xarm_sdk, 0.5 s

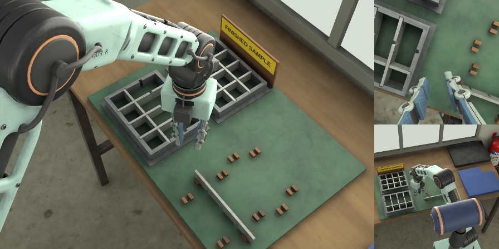R 538 145 103, 0 0 -100, 58 -82 0, 30. Base. Camera 214 -262 905, 35 45 -82, 79 -62 0
arm.set_servo_cartesian([538.0, 145.3, 102.6, 179.9, -0.1, 35.3])
arm.set_gripper_position(185)
base.move(0.0, 0.0, 0.0)

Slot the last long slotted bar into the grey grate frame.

arm.set_servo_cartesian([530.2, 75.0, 100.4, 179.8, 0.1, 57.3])
